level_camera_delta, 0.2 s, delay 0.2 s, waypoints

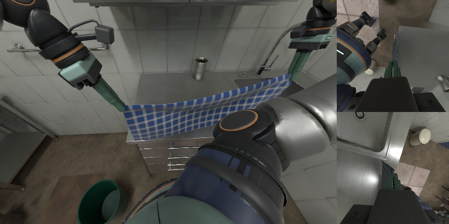R 478 234 395, 11 97 -23, 25 -25 -94, 3. L -136 225 226, 33 94 3, -24 5 97, 2. Head -48 48. Camera 1396, 0 74 67, 100 0 0

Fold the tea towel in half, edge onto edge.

R505502456494505504499 L499499475502499501499
